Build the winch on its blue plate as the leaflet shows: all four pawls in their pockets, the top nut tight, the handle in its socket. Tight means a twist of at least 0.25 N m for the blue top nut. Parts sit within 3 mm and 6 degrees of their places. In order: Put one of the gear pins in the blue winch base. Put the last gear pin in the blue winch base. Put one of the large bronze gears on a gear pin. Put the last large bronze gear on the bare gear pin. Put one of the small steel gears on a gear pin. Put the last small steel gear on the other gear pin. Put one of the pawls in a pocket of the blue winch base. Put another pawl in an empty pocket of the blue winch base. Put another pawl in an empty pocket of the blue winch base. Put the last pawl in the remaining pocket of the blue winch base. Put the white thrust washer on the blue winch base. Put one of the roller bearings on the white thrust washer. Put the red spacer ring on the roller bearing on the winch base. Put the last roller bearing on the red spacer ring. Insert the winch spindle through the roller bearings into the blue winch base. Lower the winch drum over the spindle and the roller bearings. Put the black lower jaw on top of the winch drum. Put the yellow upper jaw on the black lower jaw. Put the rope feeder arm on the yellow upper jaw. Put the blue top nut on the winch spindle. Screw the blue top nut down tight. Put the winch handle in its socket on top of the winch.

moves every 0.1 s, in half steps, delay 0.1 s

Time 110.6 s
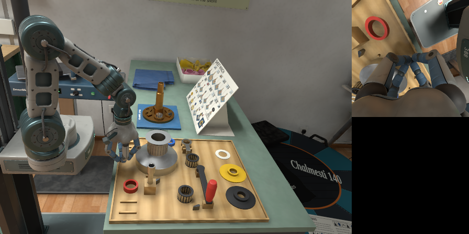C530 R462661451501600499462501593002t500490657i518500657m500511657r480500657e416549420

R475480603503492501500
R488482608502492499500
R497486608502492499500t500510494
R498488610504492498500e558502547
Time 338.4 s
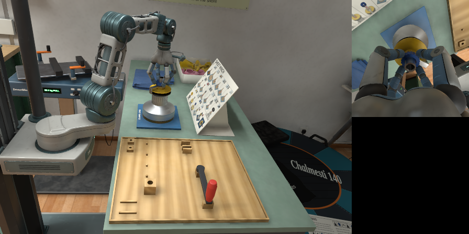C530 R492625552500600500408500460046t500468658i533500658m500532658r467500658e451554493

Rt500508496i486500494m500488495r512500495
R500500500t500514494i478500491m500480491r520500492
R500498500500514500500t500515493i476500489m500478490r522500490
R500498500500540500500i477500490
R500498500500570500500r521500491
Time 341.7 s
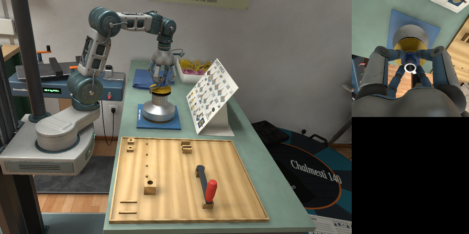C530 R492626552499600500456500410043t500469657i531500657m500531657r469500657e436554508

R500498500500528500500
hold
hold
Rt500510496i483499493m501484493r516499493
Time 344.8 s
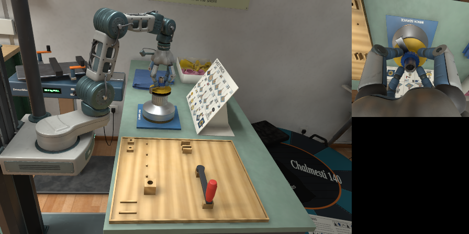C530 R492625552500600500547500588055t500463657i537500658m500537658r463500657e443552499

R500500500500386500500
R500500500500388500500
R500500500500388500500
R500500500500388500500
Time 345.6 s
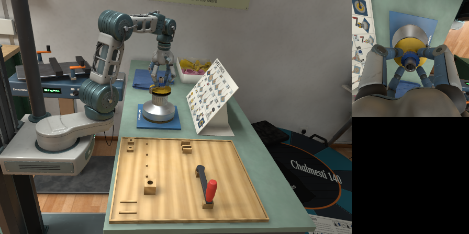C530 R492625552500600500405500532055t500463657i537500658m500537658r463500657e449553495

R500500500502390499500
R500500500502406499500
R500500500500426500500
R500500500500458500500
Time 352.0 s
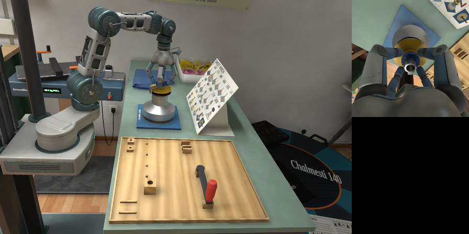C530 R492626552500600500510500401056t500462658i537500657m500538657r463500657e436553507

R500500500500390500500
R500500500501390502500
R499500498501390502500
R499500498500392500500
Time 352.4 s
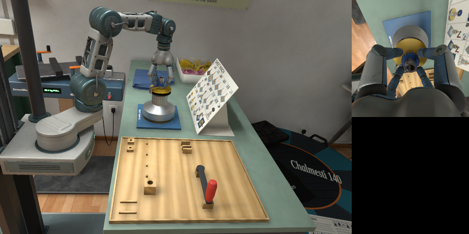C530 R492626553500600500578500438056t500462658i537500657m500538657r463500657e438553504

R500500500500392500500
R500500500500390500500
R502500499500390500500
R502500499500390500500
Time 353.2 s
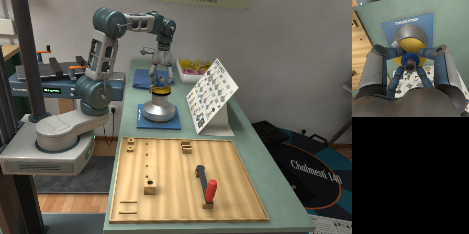C530 R492626552500600500569500572056t500462658i537500657m500538657r463500657e443552500

R500500500500390500500
R500498500500390500500
R499500498500390500500e508502494
R500500500500392500500
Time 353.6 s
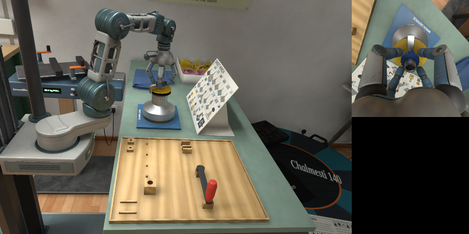C530 R492625553500600500488500599056t500462658i537500657m500538657r463500657e446553497

R500500500500392500500
R500498500500390500500
R499500498500390500500
R500500500500390500500
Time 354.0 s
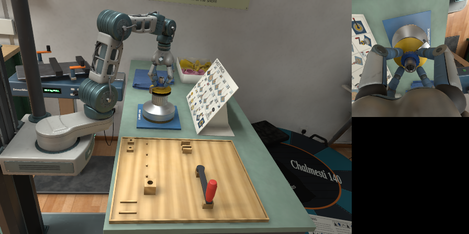C530 R492625552500600500421500561056t500462658i537500657m500538657r463500657e448553495

R500500500500390500500
R502500499502400499500
R500500500502418499500
R499498498500444500500
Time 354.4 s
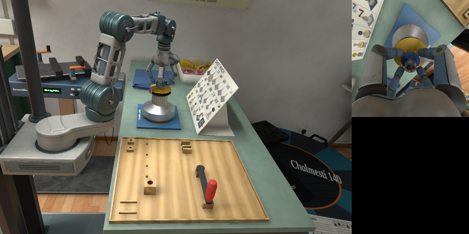C530 R492626552500600500400500492056t500462658i537500657m500538657r463500657e450554494

R500500500500474500500
R500500500
R500500500500500500500
Rt500505500i495500500m500496500r504500500
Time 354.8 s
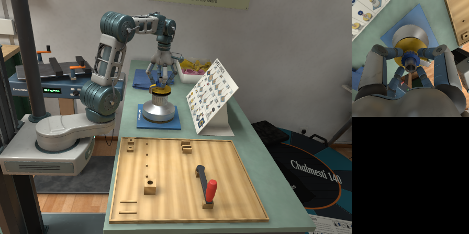C530 R492626552500600500404500474056t500462658i537500657m500538657r463500657e451554493

hold
Rt500505500i495500500m500496500r504500500
Rt500505500i498500500m500496500r504500500
Rt500501500i500500499m500496500r504500500
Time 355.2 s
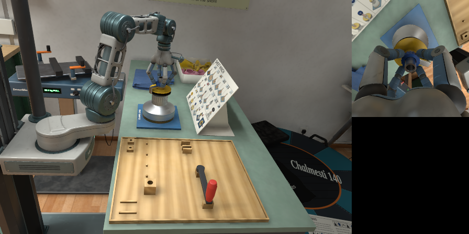C530 R492626553500600500404500474046t500468658i534500658m500533657r468500657e451554493

Rm500496500r504500500
Rt500504499i495500499m500497499r503500499
Rt500510496i486500496m500489496r510500496
Rt500515494i479500492m500481492r518500492
Rt500516494i478500491m500479491r521500491
R499498498500514500500t500515494
R499498498500538500500
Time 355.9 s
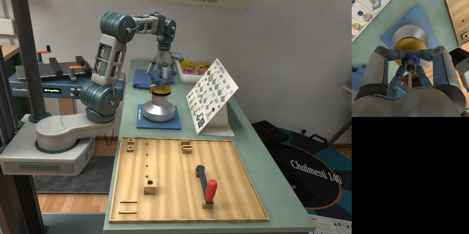C530 R492626553500600500403500474043t500469657i532500657m500531657r470500657e451554494

R499498498500566500500
R500498500500590500500
R500498500500604500500
R500498500500608500500
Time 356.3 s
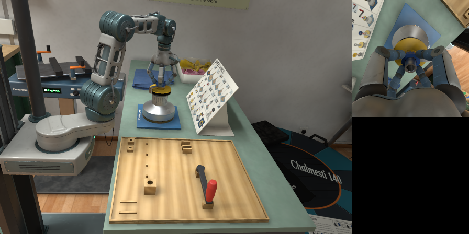C530 R492626552500600500403500526042t500469657i531500657m500531657r470500657e449553495

R497498499500608500500
R498498501500608500500e481496513
R498498501500608500500
R498498501500608500500
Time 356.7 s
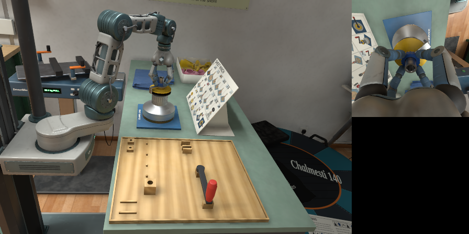C530 R492626552500600500441500581042t500470657i531500657m500531657r470500657e447553496

R498498501500608500500
R498498501500608500500
R498498501500608500500
R498498501500608500500
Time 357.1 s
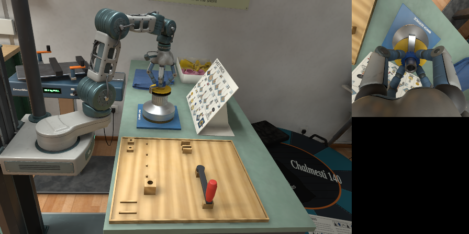C530 R492626552500600500524500597042t500469657i531500657m500531657r470500657e444552499

R498498501500608500500
R498498501500608500500
R501498502500608500500
R501498502500608500500
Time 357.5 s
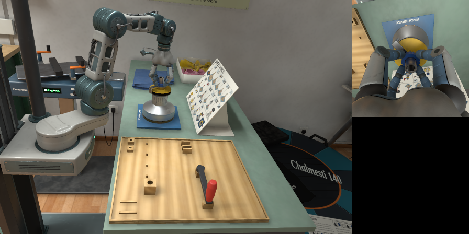C530 R492626552500600500585500552042t500470657i531500657m500531657r470500657e441552501

R501498502500608500500
R501498502500608500500
R501498502500608500500
R501498502502608499500
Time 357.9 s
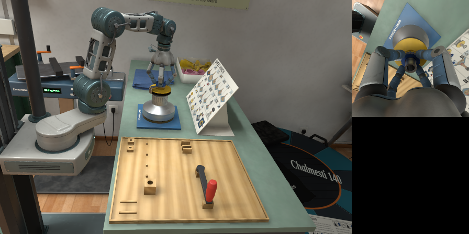C530 R492626552500600500597500477042t500470657i531500657m500531657r470500657e439553504

R501498502502608499500
R500498500500608500500
R501498502500598500500
R500498500500582500500
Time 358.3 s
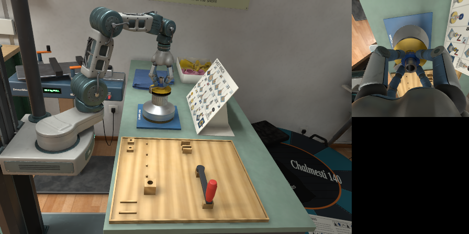C530 R492626552500600500554500416042t500470657i531500657m500531657r470500657e437553505

R500498500500556500500t500513495i480499492m500479491r520499491
R500500500500528500500
R500500500500510500500
hold
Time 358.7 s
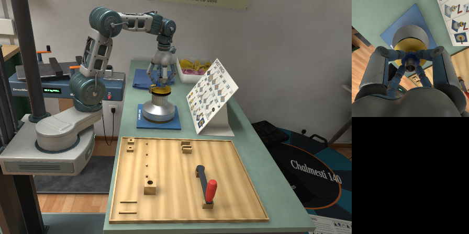C530 R492626553500600500525500403042t500470657i531500657m500531657r470500657e437553506

hold
R500500500500514500500
R500500500500524500500
R500500500500530500500
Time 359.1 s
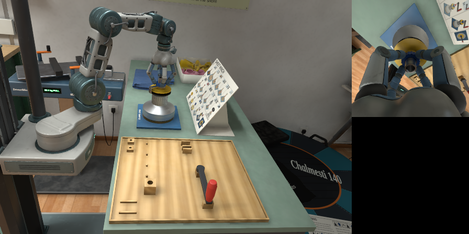C530 R492626553500600500521500402042t500470657i531500657m500531657r470500657e437553506

R500500500500530500500
R500500500500522500500e492502508
hold
hold
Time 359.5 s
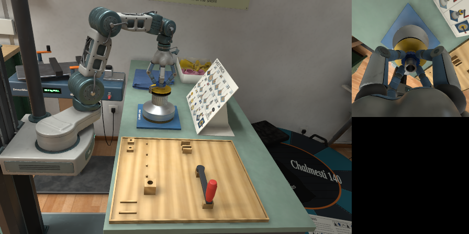C530 R492626553500600500506500400042t500470657i531500657m500531657r470500657e436553507

hold
Rt500506498i490500496m500489496r511500496
Rt500501500i501500500m500501500r501500500
Rt500498500i502500500m500502500r498500500
Rt500496500i504500500m500504500r496500500
R501500497t500496500i504500500m500504500r496500500
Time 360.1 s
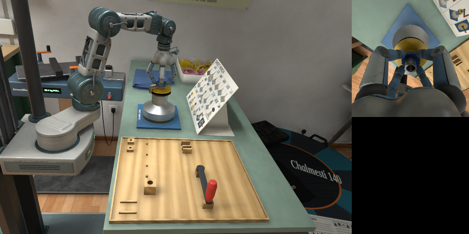C530 R492626553500600500505500400046t500469657i533500657m500534657r468500657e436553507

Rt500497500
Rt500497500m500501500r498500500
Rm500501500r498500500
Rt500498500i501500500
hold
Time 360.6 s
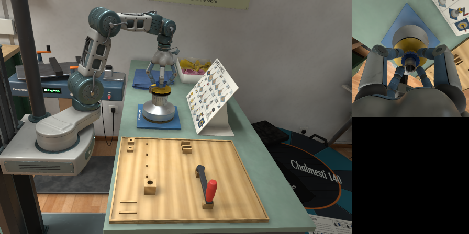C530 R492626552500600500504500400055t500463657i537500657m500537657r463500657e436553507

Rr499500500
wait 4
R500500500
hold
hold
R500476500
R501448497t500504500i495500500m500495500r505500500
R502426490500498500500
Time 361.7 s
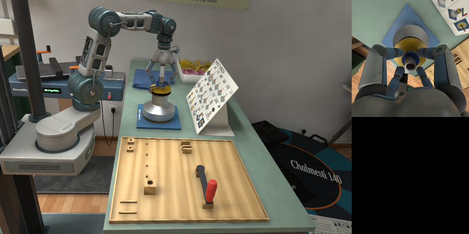C530 R492621552500600500504500400054t500464657i537500657m500537657r463500657e436553507

R505422481500496500500t500501500i499500500m500499500r501500500
R510438454500492500500t500504499i493500498m500493498r507500498
R516464423500488500500t500499500i499500500m500499500r501500500e504488450
R522494401501484502500t500504499i493500498m500492498r507500498e502486436
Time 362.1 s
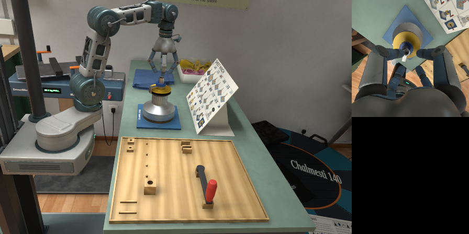C530 R494608544501600501510500401045t500467657i531500657m500531657r469500656e436552501

R527518392498482501500t500508498i488500496m500488496r512500496e496488436
R530532390498482501500t500510496i485500494m500485494r515500494e494494446
R533530391498482501500t500498501i505500502m500505502r495500502
R538528394500482500500
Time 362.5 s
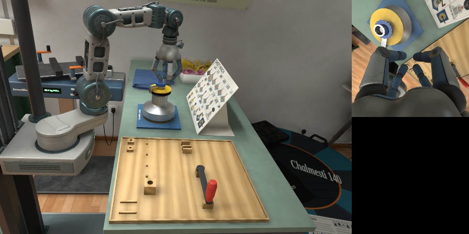C530 R500613521500600500523500403027t500475654i521500653m500520653r479500653e435550489

R542528396500482500500
R546528397500482500500
R549528398498482501500
R550526399498482501500
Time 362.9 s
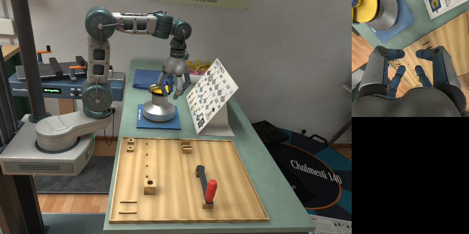C530 R508618502500600501534501406044t500468657i532500657m500532657r468500657e437550483

R549526402499482498500m500501500
R550526401499482498500
R552526400499482498500
R552530400500482500500
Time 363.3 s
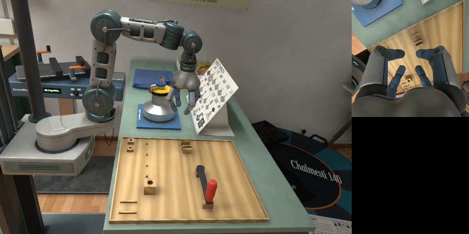C530 R519624479500600500548500412045t500468657i532500658m500532658r468500657e448550475

R551534403500482500500
R549540404499482498500
R548546407499480498500
R543554409499480498500
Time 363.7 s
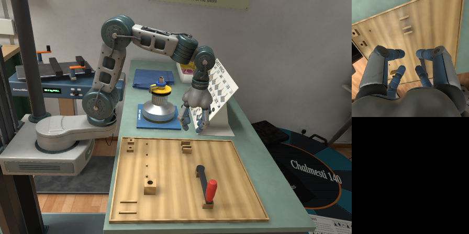C530 R529631461500600501558501418045t500468657i532500658m500533658r468500657e457552468

R540560412499480498500
R534570417499480498500
R530576424499480498500
R524580435499482498500
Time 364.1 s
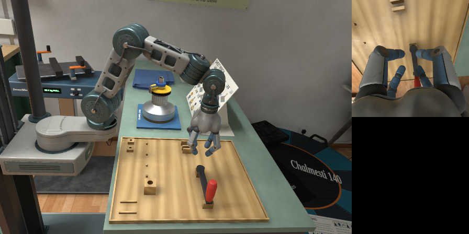C530 R536645443500600501569501428045t500468657i532500658m500533658r468500657e468556458

R517576449499484498500
R509564466499488498500
R506546478499492498500
R502524490
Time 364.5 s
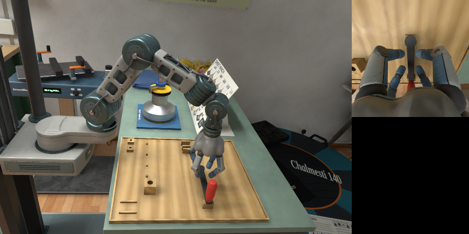C530 R540660433500600501577500436046t500468657i532500658m500533658r468500657e478561450

hold
hold
hold
hold
R500514500
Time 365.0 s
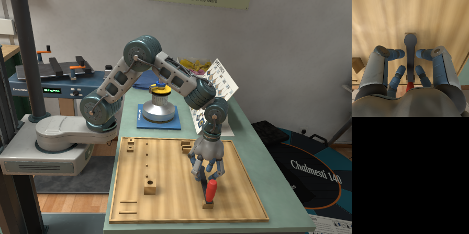C530 R540661432500600500577500436046t500468657i532500658m500533658r468500657e478561449

R501526502
R501528502
R500522500
hold
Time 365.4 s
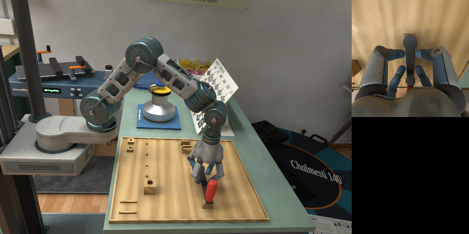C530 R540665433500600500577500436046t500468657i532500658m500533658r468500657e480563449

R500504500
hold
Rt500504500i495500500m500495500r505500500
hold
Rt500504500i495500500m500495500r505500500
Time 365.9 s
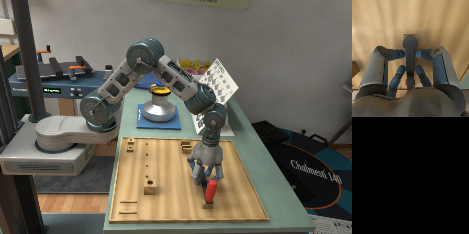C530 R540667433500600500577500436040t500471657i529500658m500530658r471500657e481563449

Rt500504500i495500500m500495500r505500500
Rt500504500i495500500m500495500r505500500
Rt500502499i495500498m500495498r505500498
Rt500509495i484500492m500484492r516500492
Rt500516492i473500486m500474486r526500486
Rt500518491i471500484m500471484r529500484
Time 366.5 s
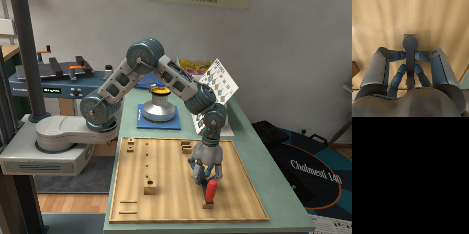C530 R540667433500600500577500436032t500474656i525500657m500525657r474500657e480563449

Ri473500485
Rm500473485
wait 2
R500478500
R498458501
R496448506
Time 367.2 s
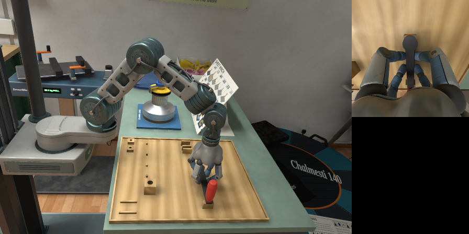C530 R540664433501600500577500436030t500475656i524500657m500524657r475500657e479562449

R492450517
R483444540
R471438563499500503500
R462434578
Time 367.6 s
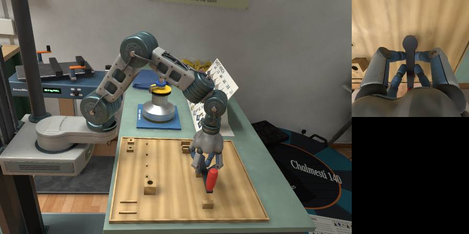C530 R537653438501600501577500436030t500475656i524500657m500524657r475500657e471557455

R460434583
R461436585
R460438588
R460444588
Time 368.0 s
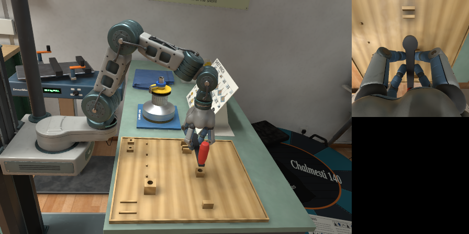C530 R530641453500600500577500436030t500475656i524500657m500524657r475500657e462553462

R459446590
R460448592
R458448593
R460450592
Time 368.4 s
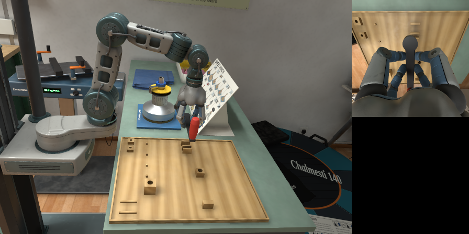C530 R521628474500600500577500436030t500475656i524500657m500524657r475500657e448550472

R460452594
R459454597
R459456595
R459456595500498500500
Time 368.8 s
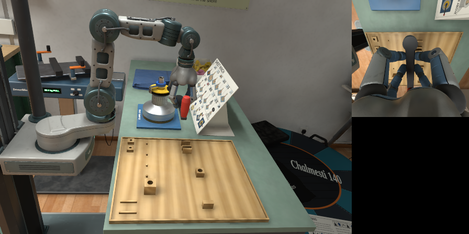C530 R513620492500600500577500436030t500475656i524500657m500524657r475500657e443550477

R459458595
R458458597
R458462597
R458466597
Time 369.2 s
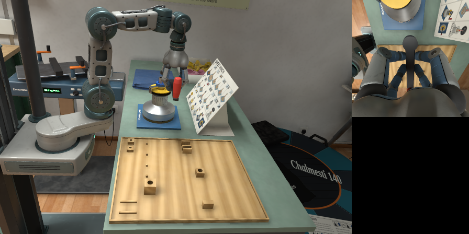C530 R505611512500600500577500437030t500475656i524500657m500524657r475500657e438550483

R460472598
R462484593t500515493m499473485
R466500581
R476516554e490502533
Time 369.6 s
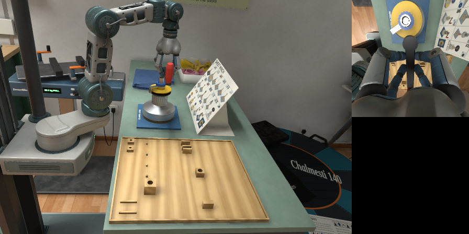C530 R496605534500600500577500437030t500475656i524500657m500524657r475500657e438551493

R487524530e488500523
R494520511e492500512
hold
hold
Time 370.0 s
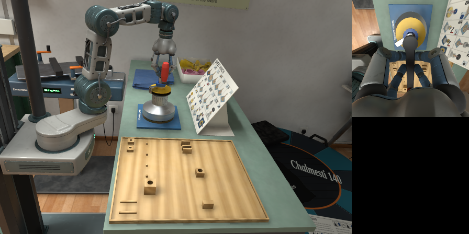C530 R493609540500600500577500437030t500475656i524500656m500524657r475500657e436551496

hold
hold
R502506499
R501512497
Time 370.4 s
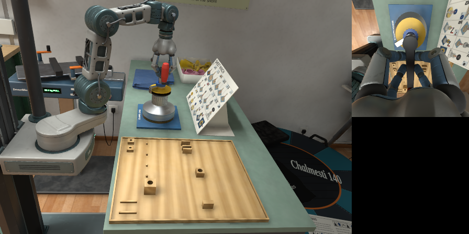C530 R493609540500600500577500437030t500475656i524500656m500524657r475500657e436551496

R501514497
R502512499
R500512500
R500512500
